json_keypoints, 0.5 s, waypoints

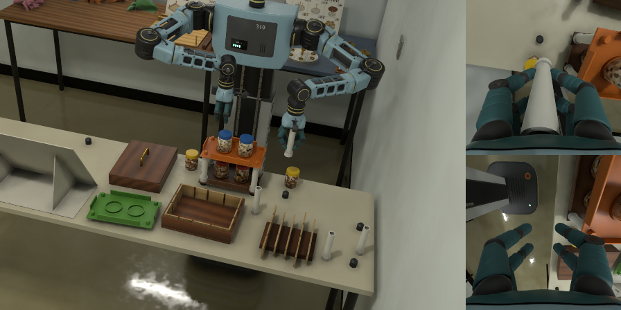R 273 -49 191, 0 0 -100, 100 2 0, 33, tips 19 -25 131, 19 25 131, -19 24 131, -19 -25 131. L 401 234 204, 1 0 -100, 15 -99 0, 16, tips 18 16 130, 19 -17 131, -19 -6 127, -19 7 127. Base. Camera 2051 293 1247, -82 -13 -56, -22 97 9
{"right": {"points": [272.6, -48.8, 311.1, 246.1, -49.7, 191.1, 299.5, -48.7, 191.2], "thumb": [18.6, -24.6, 130.7], "index": [18.6, 25.1, 130.9], "middle": [-18.6, 24.4, 130.8], "ring": [-18.6, -25.0, 130.8]}, "left": {"points": [399.4, 234.0, 323.9, 403.8, 216.2, 203.9, 398.3, 252.2, 203.9], "thumb": [18.5, 15.8, 130.4], "index": [18.6, -16.8, 130.7], "middle": [-18.6, -6.3, 127.1], "ring": [-18.6, 6.6, 127.1]}, "base": [0.0, 0.0, 0.000]}

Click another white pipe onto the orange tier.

{"right": {"points": [272.9, -49.4, 311.0, 246.2, -50.2, 191.0, 300.1, -49.2, 191.1], "thumb": [18.6, -24.8, 130.7], "index": [18.6, 25.4, 130.9], "middle": [-18.6, 24.7, 130.8], "ring": [-18.6, -25.4, 130.9]}, "left": {"points": [356.5, 138.2, 332.7, 356.4, 127.7, 212.7, 355.5, 149.3, 212.8], "thumb": [18.5, 7.2, 127.3], "index": [18.6, -2.0, 125.0], "middle": [-18.6, -1.7, 125.3], "ring": [-18.6, 2.0, 125.3]}, "base": [0.0, -0.1, 0.000]}
